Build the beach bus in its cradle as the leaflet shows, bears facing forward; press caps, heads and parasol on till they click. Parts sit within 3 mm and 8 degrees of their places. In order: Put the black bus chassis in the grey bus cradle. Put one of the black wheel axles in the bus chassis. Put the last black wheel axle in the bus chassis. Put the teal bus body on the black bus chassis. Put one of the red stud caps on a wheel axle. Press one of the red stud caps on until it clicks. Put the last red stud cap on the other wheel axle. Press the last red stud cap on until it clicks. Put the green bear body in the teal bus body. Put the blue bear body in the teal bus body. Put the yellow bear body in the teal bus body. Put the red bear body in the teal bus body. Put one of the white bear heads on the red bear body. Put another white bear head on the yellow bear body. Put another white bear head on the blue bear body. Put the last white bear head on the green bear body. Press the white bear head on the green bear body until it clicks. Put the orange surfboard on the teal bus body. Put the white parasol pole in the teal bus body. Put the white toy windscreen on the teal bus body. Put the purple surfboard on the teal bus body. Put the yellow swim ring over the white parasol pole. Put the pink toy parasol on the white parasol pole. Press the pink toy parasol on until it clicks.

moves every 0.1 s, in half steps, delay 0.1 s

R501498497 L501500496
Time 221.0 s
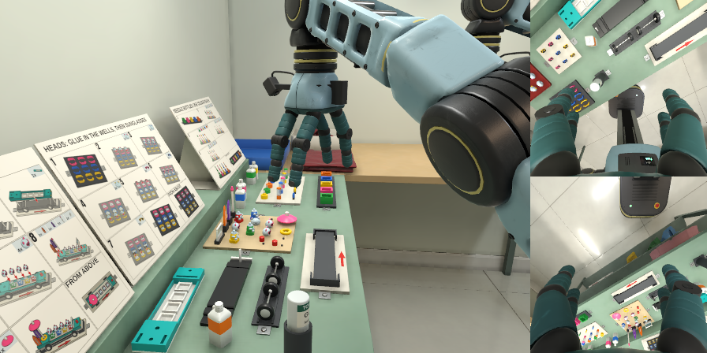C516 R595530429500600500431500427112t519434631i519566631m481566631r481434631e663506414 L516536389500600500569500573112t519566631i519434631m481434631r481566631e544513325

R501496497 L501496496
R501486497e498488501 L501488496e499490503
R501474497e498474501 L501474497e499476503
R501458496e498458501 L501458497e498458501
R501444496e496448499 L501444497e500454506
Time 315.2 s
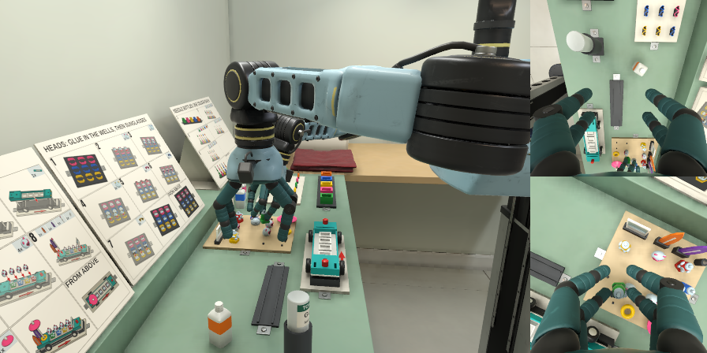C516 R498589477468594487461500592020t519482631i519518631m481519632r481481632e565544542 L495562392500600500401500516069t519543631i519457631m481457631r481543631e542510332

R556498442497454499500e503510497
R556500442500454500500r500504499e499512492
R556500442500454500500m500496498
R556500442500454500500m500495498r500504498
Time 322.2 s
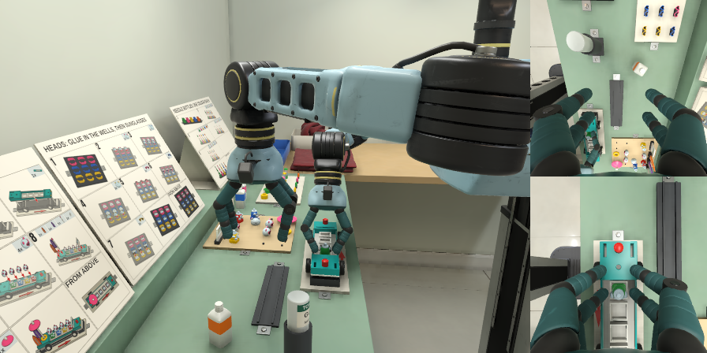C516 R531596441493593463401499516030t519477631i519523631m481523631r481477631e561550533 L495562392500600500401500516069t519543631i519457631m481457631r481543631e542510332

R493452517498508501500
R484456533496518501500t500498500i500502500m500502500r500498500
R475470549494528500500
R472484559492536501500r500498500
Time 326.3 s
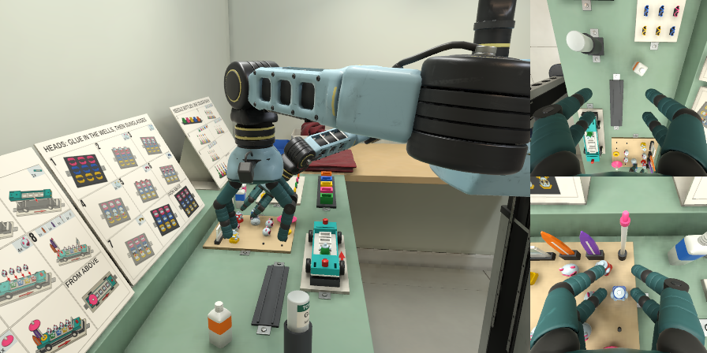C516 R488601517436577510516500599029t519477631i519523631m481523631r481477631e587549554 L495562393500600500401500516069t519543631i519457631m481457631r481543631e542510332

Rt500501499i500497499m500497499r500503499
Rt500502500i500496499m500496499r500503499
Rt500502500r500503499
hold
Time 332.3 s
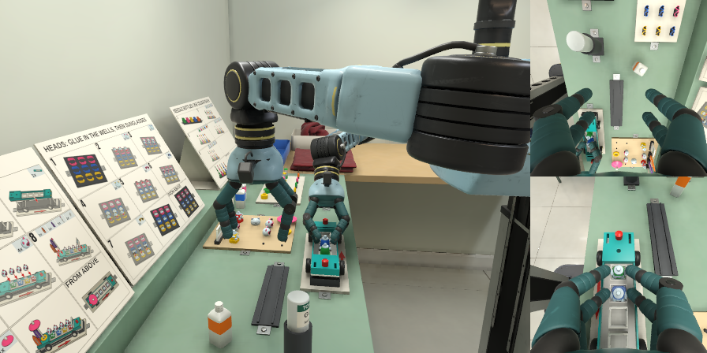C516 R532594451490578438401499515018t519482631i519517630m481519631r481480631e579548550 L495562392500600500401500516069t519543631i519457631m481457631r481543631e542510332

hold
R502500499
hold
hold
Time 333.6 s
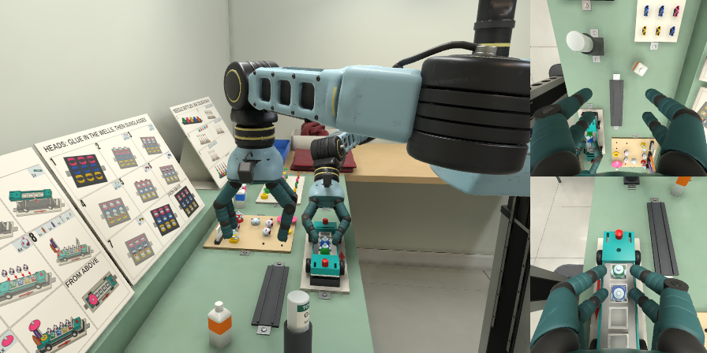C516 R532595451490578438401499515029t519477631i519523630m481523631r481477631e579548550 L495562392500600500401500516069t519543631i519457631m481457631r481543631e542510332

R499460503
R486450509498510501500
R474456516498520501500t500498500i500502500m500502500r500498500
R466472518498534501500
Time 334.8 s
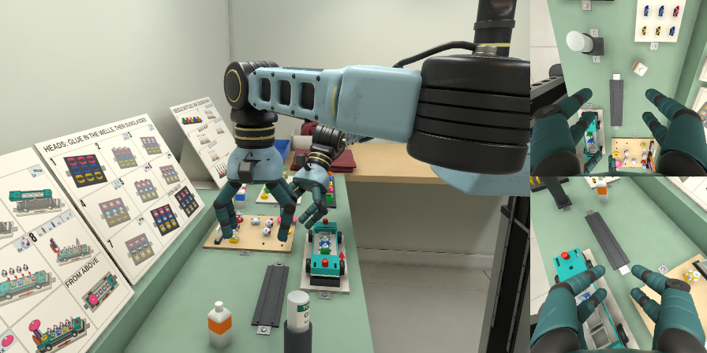C516 R514586461456575450425500566033t519475631i519525630m481525631r481475631e581547552 L495562392500600500401500516069t519543631i519457631m481457631r481543631e542510332

R448500527498550505500
R448498527498550505500
R448500527498550505500
R448500527498548505500
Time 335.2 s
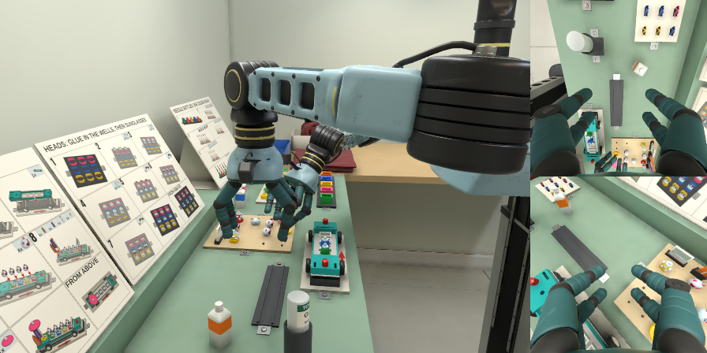C516 R505586465442573464447500585033t519475631i519525630m481525631r481475631e580551549 L495562392500600500401500516069t519543631i519457631m481457631r481543631e542510332

R446500528499548504500
R448500527499548504500
R448500527499550504500
R448500527499550504500
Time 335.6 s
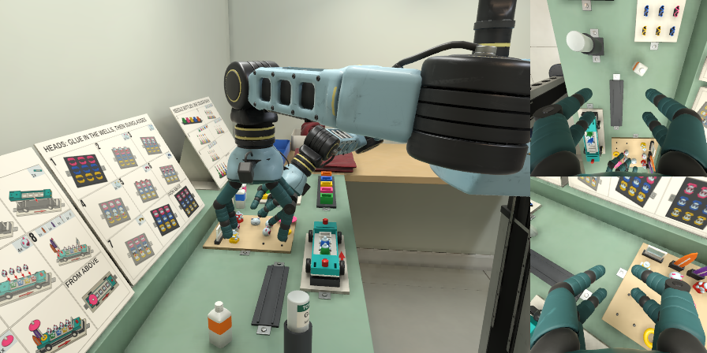C516 R496586470433571480472500596033t519475631i519525630m481525631r481475631e576555543 L495562392500600500401500516069t519543631i519457631m481457631r481543631e542510332

R447500525499550504500
R449502525499548504500e458502460
R453506523502548506500e444474469
R455512523502548506500e434452475
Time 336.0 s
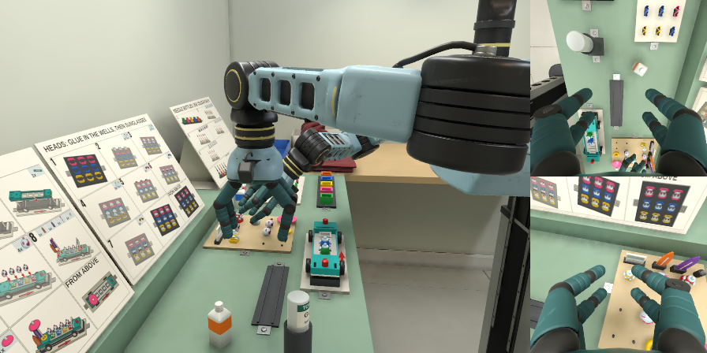C516 R486587475428570500500500600033t519475631i519525630m481525631r481475631e570556537 L495562392500600500401500516069t519543631i519457631m481457631r481543631e542510332

R457518522502548506500e432448471 Le496494501
R461524520501546504500e440456464
R466526518501542504500e451470458
R475524513501536504500e462480460
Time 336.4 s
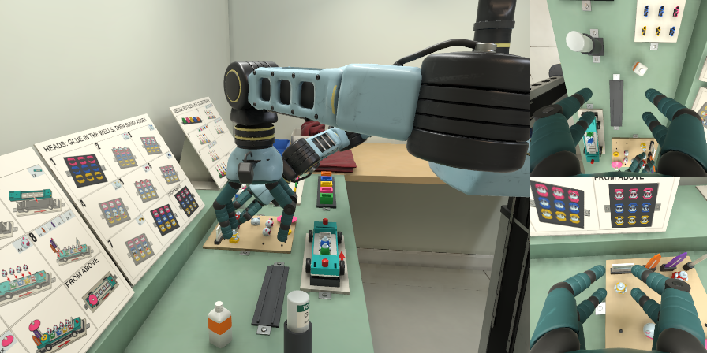C516 R479591479429568520527500596033t519475631i519525630m481525631r481475631e560548532 L494562392500600500401500516069t519543631i519457631m481457631r481543631e542509332

R484522510501526502500e473488467
R493512505501516502500
R499506503
hold
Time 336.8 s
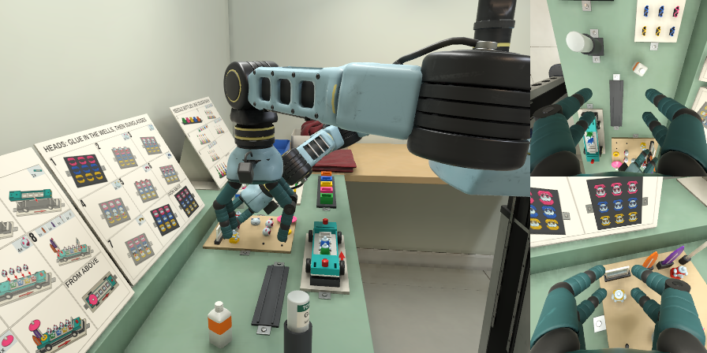C516 R477594480431567529538500592033t519475631i519525630m481525631r481475631e557547528 L495562392500600500401500516069t519543631i519457631m481457631r481543631e542509332

hold
hold
R503514501500498500500
R501528504e500500500
R501538504498498501500e497498499
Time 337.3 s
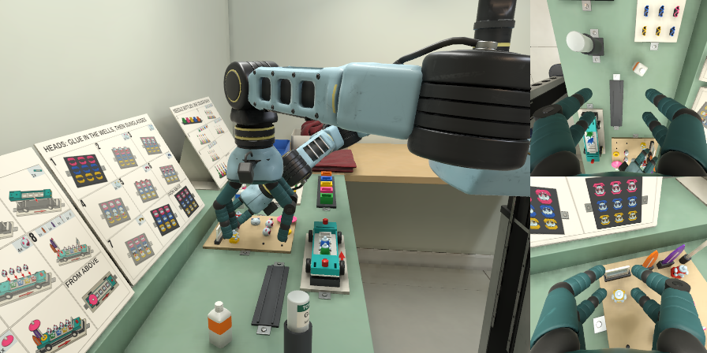C516 R477596480431567529538500592033t519475631i519525630m481525631r481475631e557547528 L495562392500600500401500516069t519543631i519457631m481457631r481543631e542509332

R503536501e495494498
R503526501
hold
hold
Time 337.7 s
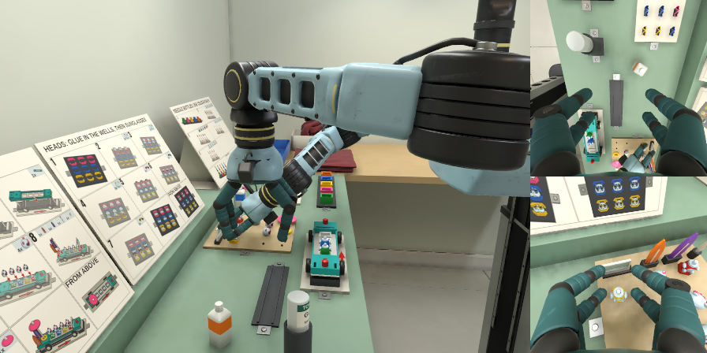C516 R477601480431567528538500593033t519475631i519525630m481525631r481475631e556547527 L495562392500600500401500516069t519543631i519457631m481457631r481543631e542509332

Rt500504500i500496500m500495500r500505500
hold
Rt500504500m500495500
Rt500504500i500497500m500496500r500504500
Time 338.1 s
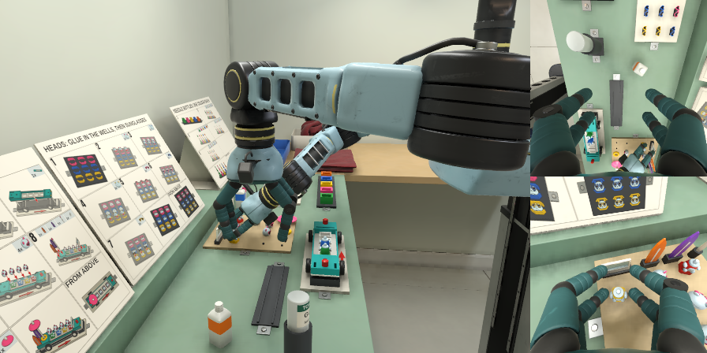C516 R477601480431567528538500593026t519479631i519521630m481521631r481479631e556547527 L495562392500600500401500516069t519543631i519457631m481457631r481543631e542509332

Rt500502500m500497499r500503499
Ri500498500
Rt500501500i500498500m500496499r500504499
Ri500498500
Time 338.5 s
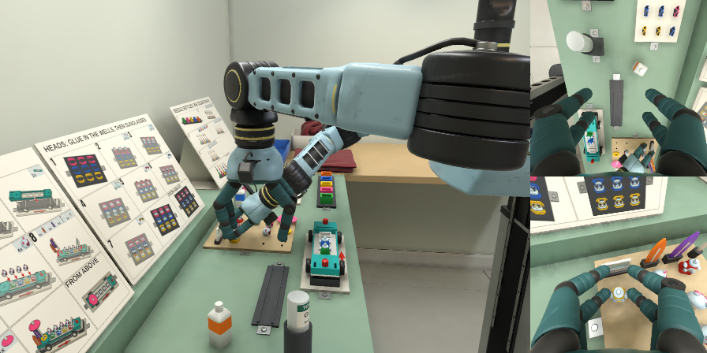C516 R477601480431567528538500593021t519481631i519519630m481519631r481481631e556547527 L495562392500600500401500516069t519543631i519457631m481457631r481543631e542509332

hold
hold
R506488500500496500500
R508478499500490500500e497478516
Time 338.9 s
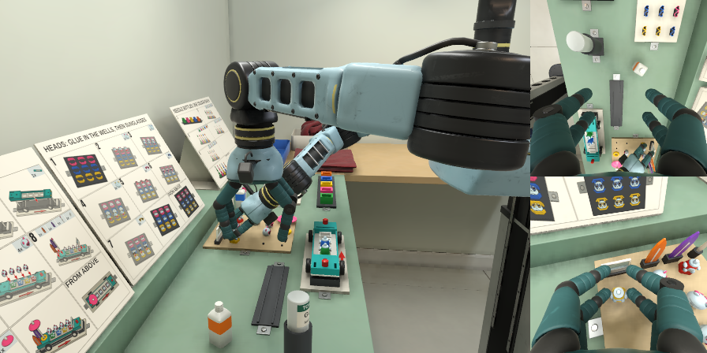C516 R477600480431567527537500593019t519482631i519518630m481519631r481481631e556547528 L495562392500600500401500516069t519543631i519457631m481457631r481543631e542509332

R516466496500480500500e501462532
R522460496500472500500e507456544
R528456496500464500500
R534456494499458498500
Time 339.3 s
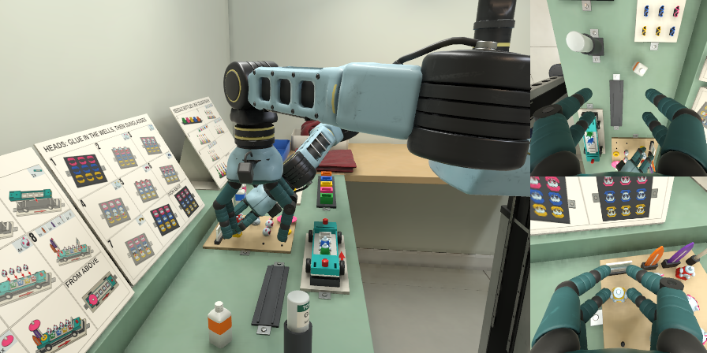C516 R480594479428567517524500597019t519482631i519517630m481519631r481481631e557540534 L495562392500600500401500516069t519543631i519457631m481457631r481543631e542509332

R542460491499454498500
R547468489500452500500
R549478489500452500500
R550484486500452500500
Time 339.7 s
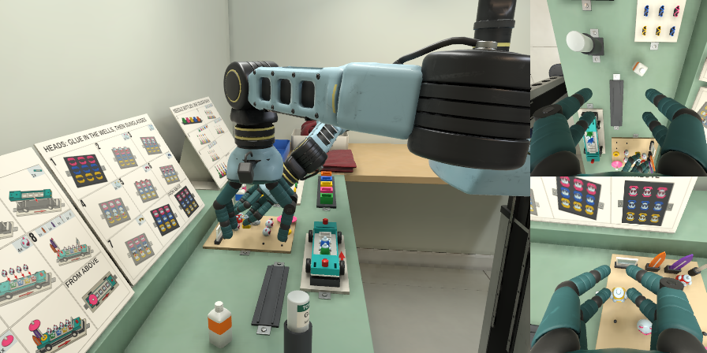C516 R487589477426567498497500600019t519482631i519517630m481519631r481481631e563535544 L495562392500600500401500516069t519543631i519457631m481457631r481543631e542509332

R552490486500452500500
R556494484500454500500i500501500m500499500r500501500
R558498484500454500500
R558498484498452501500
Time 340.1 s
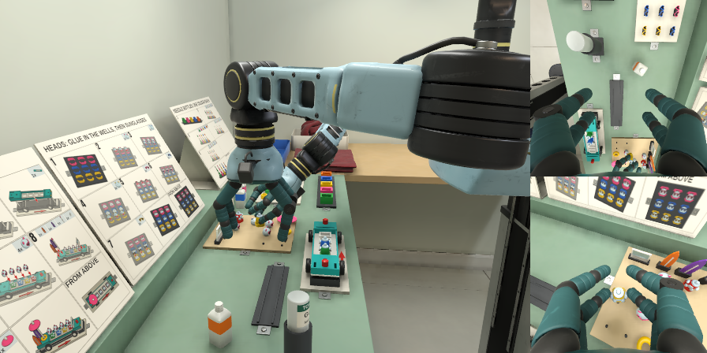C516 R497588473430567476467500595020t519482631i519518630m481520631r481480631e570532551 L495562392500600500401500516069t519543631i519457631m481457631r481543631e542509332

R558500484499452498500m500498500r500502500
R558500484499452498500
R559500481499452498500m500497500
R559500481500452500500i500500501r500503500
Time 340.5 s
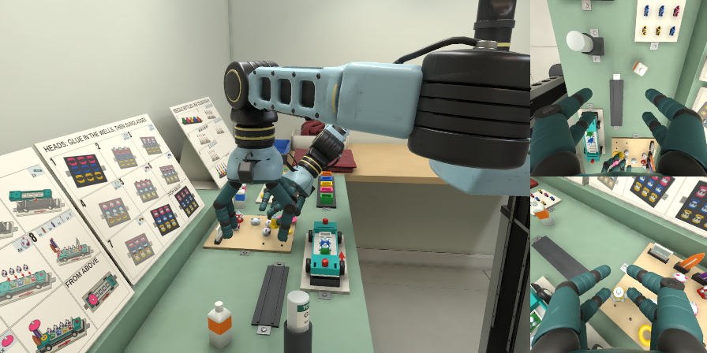C516 R505588470438567460446500584020t519482631i519518630m481520631r481480631e577529556 L495562392500600500401500516069t519543631i519457631m481457631r481543631e542509332

R559498481500452500500
R559500481500452500500
R557500482500452500500m500497499
R557500482499452498500r500504499
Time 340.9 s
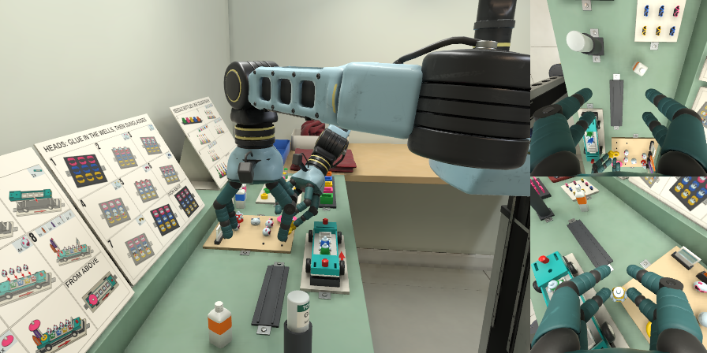C516 R515588467451567445425499566020t519482631i519518631m481519632r481481632e580524558 L495562392500600500401500516069t519543631i519457631m481457631r481543631e542509332

R557500482499452498500m500496499
R555500482499452498500e485446495 Le500500500
R550502484500454500500e485458493 Le500500500
R546502486500454500500e489482493 Le500500500
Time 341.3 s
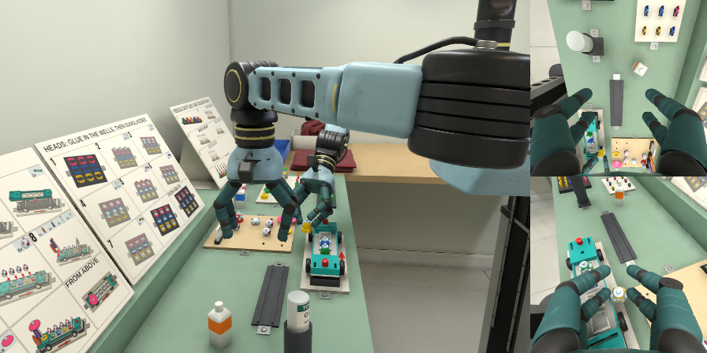C516 R525588464468567433410500543020t519482631i519518631m481519632r481481632e579516558 L495562392500600500401500516069t519543631i519457631m481457631r481543631e542509332

R543506484500456500500e496504499
R543508483498460501500r500504498e497520499
R537512485498468501500
R528512490498476501500m500496498r500505498
